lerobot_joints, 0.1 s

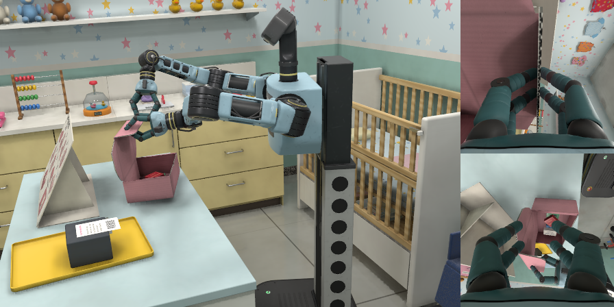R joints 91 35 -64 64 -82 97 32, 595 -182 1056, 10 42 -90, -99 3 -10, 43, tips 19 -30 131, 19 30 131, -19 30 131, -19 -30 131. L joints 109 20 -115 109 -163 81 111, 611 33 1056, 99 1 -13, 13 1 99, 0, tips 19 8 131, 19 -5 128, -19 -5 128, -19 8 131. Torso joints 629. Base. Camera 247 1601 1481, 1 -95 -32, -100 1 -5
{"right_j1.pos": 91.1, "right_j2.pos": 35.3, "right_j3.pos": -63.6, "right_j4.pos": 63.7, "right_j5.pos": -82.3, "right_j6.pos": 96.8, "right_j7.pos": 31.7, "right_grip.pos": 39, "right_thumb_x.pos": 18.6, "right_thumb_y.pos": -29.6, "right_thumb_z.pos": 131.3, "right_index_x.pos": 18.6, "right_index_y.pos": 29.6, "right_index_z.pos": 131.3, "right_middle_x.pos": -18.6, "right_middle_y.pos": 29.8, "right_middle_z.pos": 130.9, "right_ring_x.pos": -18.6, "right_ring_y.pos": -29.9, "right_ring_z.pos": 130.9, "left_j1.pos": 109.2, "left_j2.pos": 20.4, "left_j3.pos": -114.7, "left_j4.pos": 108.9, "left_j5.pos": -163.3, "left_j6.pos": 80.5, "left_j7.pos": 111.4, "left_grip.pos": 0, "left_thumb_x.pos": 19.1, "left_thumb_y.pos": 8.3, "left_thumb_z.pos": 130.5, "left_index_x.pos": 18.6, "left_index_y.pos": -5.0, "left_index_z.pos": 128.4, "left_middle_x.pos": -18.6, "left_middle_y.pos": -5.3, "left_middle_z.pos": 128.4, "left_ring_x.pos": -18.6, "left_ring_y.pos": 8.1, "left_ring_z.pos": 130.9, "t1.pos": 629.1, "forward.pos": 0.0, "left.pos": 0.0, "turn_left.pos": 0.0}

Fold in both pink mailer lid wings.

{"right_j1.pos": 91.2, "right_j2.pos": 35.1, "right_j3.pos": -63.6, "right_j4.pos": 63.3, "right_j5.pos": -82.3, "right_j6.pos": 96.9, "right_j7.pos": 31.5, "right_grip.pos": 38, "right_thumb_x.pos": 18.6, "right_thumb_y.pos": -29.8, "right_thumb_z.pos": 131.3, "right_index_x.pos": 18.6, "right_index_y.pos": 29.9, "right_index_z.pos": 131.4, "right_middle_x.pos": -18.6, "right_middle_y.pos": 29.7, "right_middle_z.pos": 131.0, "right_ring_x.pos": -18.6, "right_ring_y.pos": -29.7, "right_ring_z.pos": 130.9, "left_j1.pos": 118.1, "left_j2.pos": 8.3, "left_j3.pos": -133.3, "left_j4.pos": 102.9, "left_j5.pos": -164.6, "left_j6.pos": 78.3, "left_j7.pos": 131.1, "left_grip.pos": 0, "left_thumb_x.pos": 19.0, "left_thumb_y.pos": -6.5, "left_thumb_z.pos": 123.6, "left_index_x.pos": 18.6, "left_index_y.pos": 12.2, "left_index_z.pos": 118.4, "left_middle_x.pos": -18.6, "left_middle_y.pos": 10.5, "left_middle_z.pos": 119.3, "left_ring_x.pos": -18.6, "left_ring_y.pos": -15.0, "left_ring_z.pos": 118.0, "t1.pos": 628.6, "forward.pos": 0.0, "left.pos": -0.1, "turn_left.pos": 0.0}
